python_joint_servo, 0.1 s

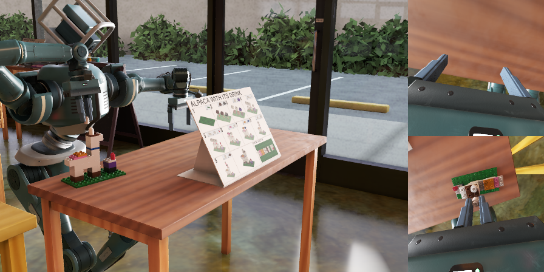R joints 138 49 -98 138 -58 87 -85, 275 -155 206, 17 -2 -98, -16 -99 -1, 14. L joints 147 97 -133 138 96 -104 44, 269 351 91, -1 0 -100, 0 -100 0, 110. Torso joints 219. Base. Camera 1400 -1108 503, -55 80 -24, 82 57 1
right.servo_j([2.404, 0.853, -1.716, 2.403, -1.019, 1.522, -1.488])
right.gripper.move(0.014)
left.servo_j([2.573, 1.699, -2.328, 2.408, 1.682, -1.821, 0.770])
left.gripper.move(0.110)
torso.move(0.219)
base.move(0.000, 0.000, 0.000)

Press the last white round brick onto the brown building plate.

right.servo_j([2.402, 0.855, -1.716, 2.405, -1.022, 1.520, -1.487])
right.gripper.move(0.000)
